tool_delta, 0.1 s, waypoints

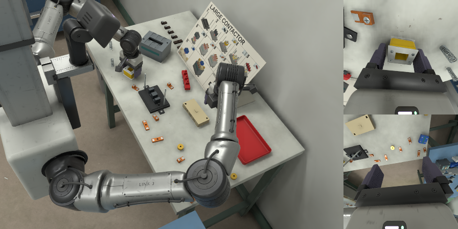R 234 885 667, 0 100 0, 45 0 -89, 94. L -83 1157 1086, 0 100 0, -78 0 62, 66. Base. Camera 1188, 7 81 59, 100 -9 0

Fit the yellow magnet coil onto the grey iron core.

L500500503500500500478 B500500500
